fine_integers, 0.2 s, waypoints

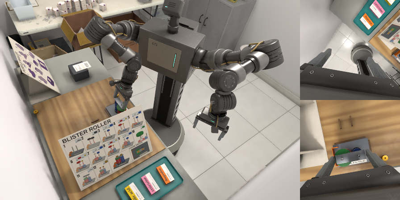R 435 -110 139, 31 -15 -94, -43 -90 0, 94. L 479 415 315, 0 0 -100, 0 -100 0, 110. Base. Camera 1083 397 1090, -60 -28 -75, -50 86 8
43513,-10992,13890,29465,-6637,5217,9403,47882,41502,31530,31411,9,-7,11000,0,0,0

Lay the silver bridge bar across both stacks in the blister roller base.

43484,-11007,13925,29465,-6631,5214,10401,47879,41504,31535,31414,8,-3,11000,0,0,-1
